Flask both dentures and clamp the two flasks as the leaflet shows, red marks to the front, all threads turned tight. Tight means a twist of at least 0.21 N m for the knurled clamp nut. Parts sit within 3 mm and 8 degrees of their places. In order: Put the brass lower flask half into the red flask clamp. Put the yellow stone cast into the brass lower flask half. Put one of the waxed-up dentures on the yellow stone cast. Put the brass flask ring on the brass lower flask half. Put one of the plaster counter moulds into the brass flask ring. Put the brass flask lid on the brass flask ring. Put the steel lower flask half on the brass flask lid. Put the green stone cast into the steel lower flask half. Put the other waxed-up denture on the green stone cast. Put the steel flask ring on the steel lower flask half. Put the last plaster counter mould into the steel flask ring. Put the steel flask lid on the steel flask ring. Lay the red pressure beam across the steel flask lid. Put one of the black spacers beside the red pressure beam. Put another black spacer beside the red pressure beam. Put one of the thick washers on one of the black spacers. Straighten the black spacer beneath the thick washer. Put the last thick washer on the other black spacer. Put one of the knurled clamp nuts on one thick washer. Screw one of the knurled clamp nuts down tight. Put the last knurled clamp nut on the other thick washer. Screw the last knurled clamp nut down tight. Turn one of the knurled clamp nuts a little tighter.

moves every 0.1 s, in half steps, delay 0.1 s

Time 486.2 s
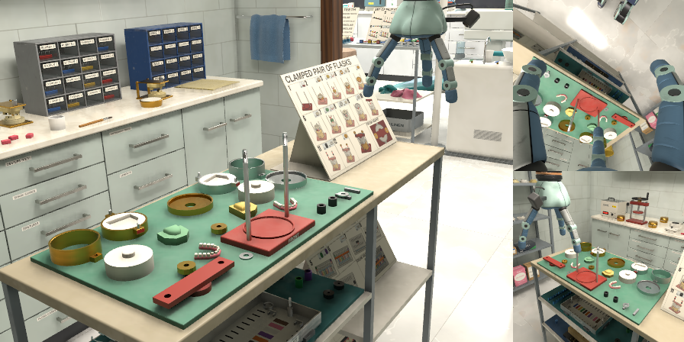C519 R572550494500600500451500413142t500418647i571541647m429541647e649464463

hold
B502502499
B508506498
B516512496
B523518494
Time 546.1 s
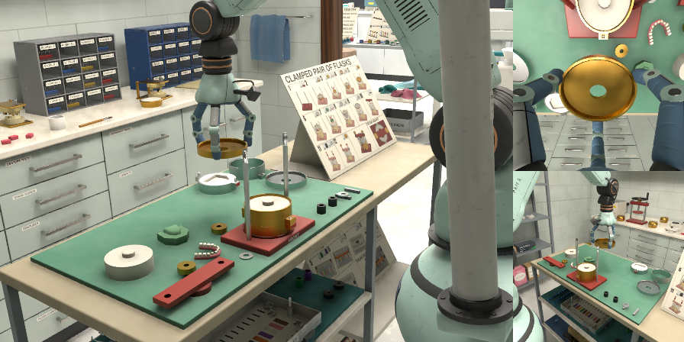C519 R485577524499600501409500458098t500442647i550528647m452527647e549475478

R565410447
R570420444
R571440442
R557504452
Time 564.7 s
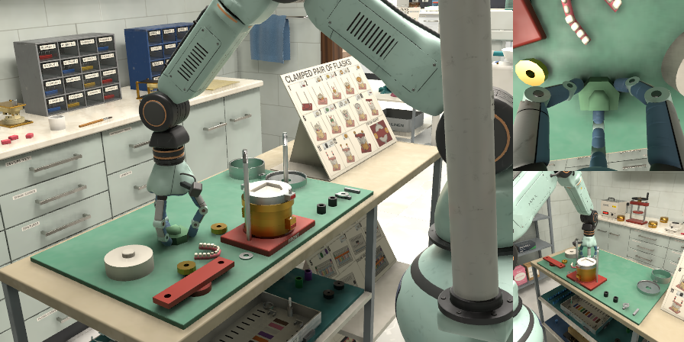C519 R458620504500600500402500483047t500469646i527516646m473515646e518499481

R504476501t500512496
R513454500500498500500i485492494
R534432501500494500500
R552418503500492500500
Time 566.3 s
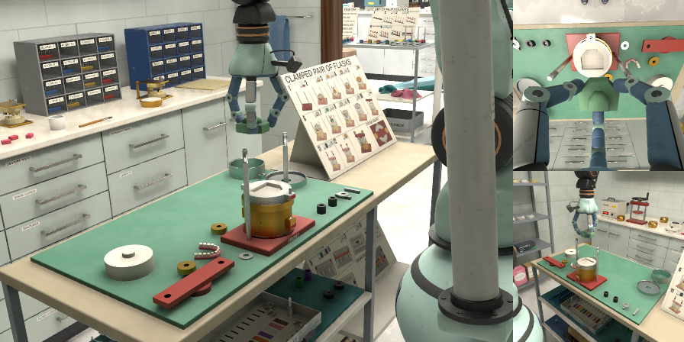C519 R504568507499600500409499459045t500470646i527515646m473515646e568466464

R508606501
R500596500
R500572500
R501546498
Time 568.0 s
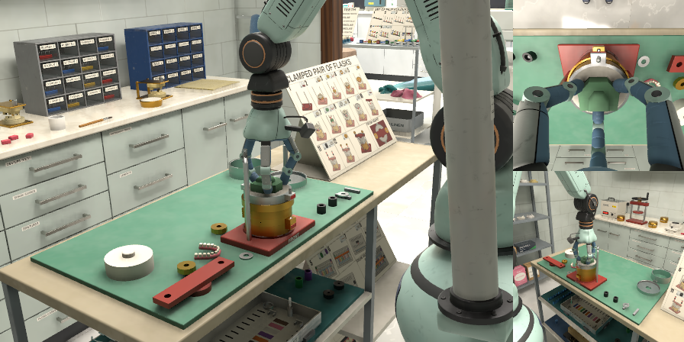C519 R506597507500600500409500459045t500470646i527515646m473515646e555471472

R500500500
hold
hold
Ri486492495
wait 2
Rt500510497i488493496m514493495
Rt500505498i494497498m506497498
Rt500499500i501500500m499500500
Rt500497500i502501500m498501500
Rt500496500i504502500m496502500
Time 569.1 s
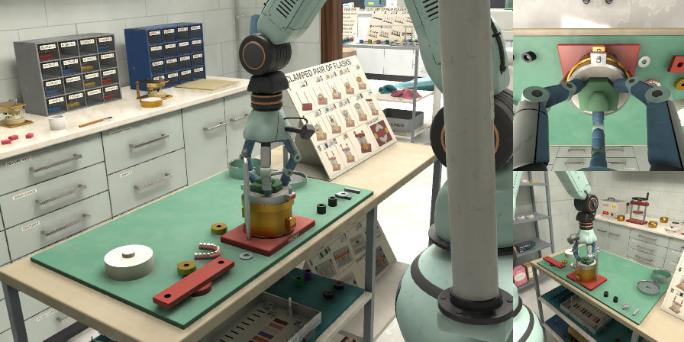C519 R506597507500600500409500459049t500468646i528516646m472516646e556471472

Rt500494500i506504500m495504500
Ri507504501m494504501
Ri506504501m495504501
R500500500i505504501m496503500
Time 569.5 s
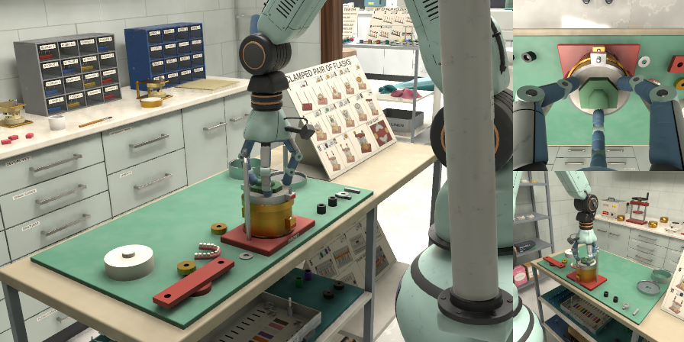C519 R506597507500600500409500459061t500462646i534519646m467519646e556471472

R500486500500502500500t500499501m497502500
R500464500500506500500
R500436500500512500500i499499500m501499500
R500412500500514500500i498498500
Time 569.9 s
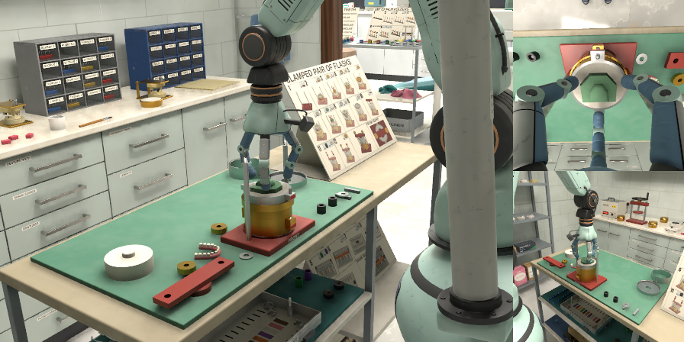C519 R506589507500600500407500463066t500461647i537522647m464521646e560469469

R497396497500518500500i497498500m502499500
R490392492498522499500
R469400479498524499500
R446418466499528497500
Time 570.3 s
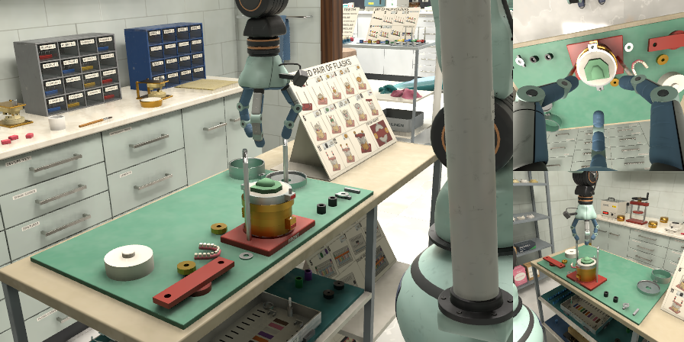C519 R503567505499600500402499478063t500461647i534520647m466520646e569466463

R425454453499534497500
R415496445498536499500
R417538446497536501500
R427570453499534502500
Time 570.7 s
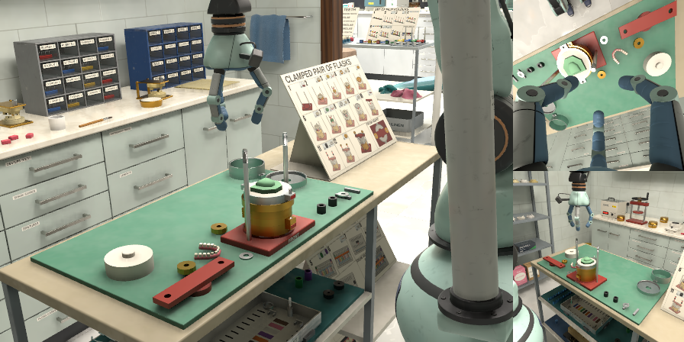C519 R487564494501600500400501504063t500461647i534520647m466520646e561468464

R444592466499528502500
R459604473499522502500
R474610483499516502500
R486614491499508502500
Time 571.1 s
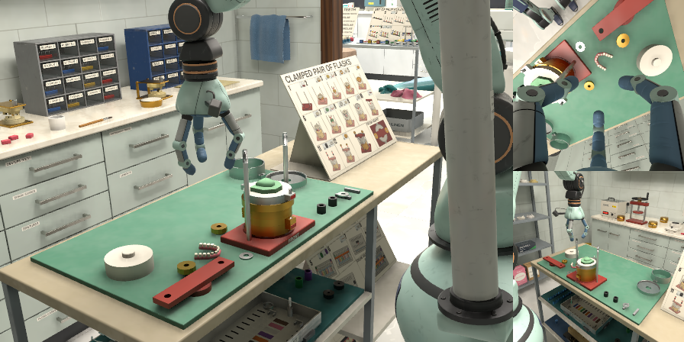C519 R477585488501600500402501521063t500461647i534520647m466520646e546474468

R493612495499504502500
R498604499
R500584500
R502560501
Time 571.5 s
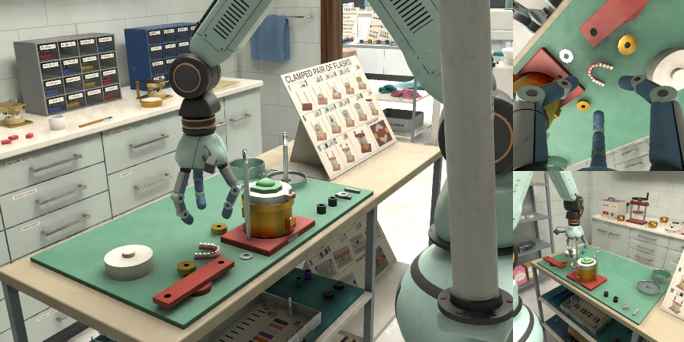C519 R476606487501600500403501523063t500461647i534520647m466520646e534481471

R502532501
R500512500
hold
hold
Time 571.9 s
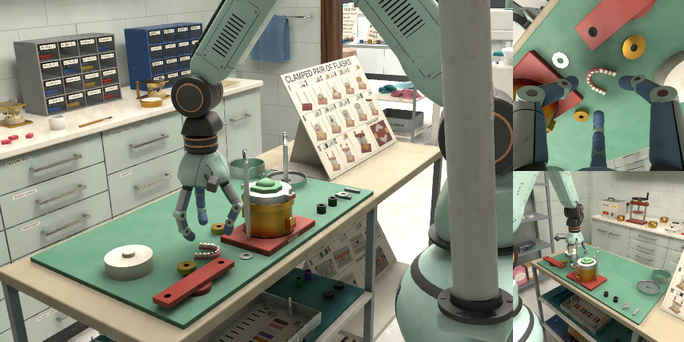C519 R476611487500600500403500523063t500461647i534520647m466520646e532483472

R501512498500498500500t500498500i502501500m498501500
R501528498500496500500t500496500i504502500m497502500
R501536498500496500500
R500534500500496500500
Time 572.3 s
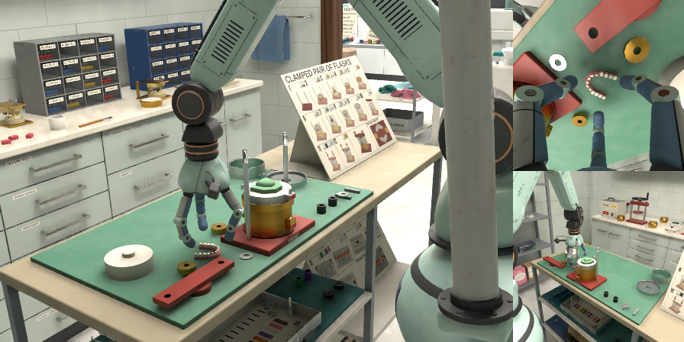C519 R477615487500600500402500521069t500458647i537521647m464521646e529485473

R500530500
R500526500t500499500m499500500
hold
R500504500
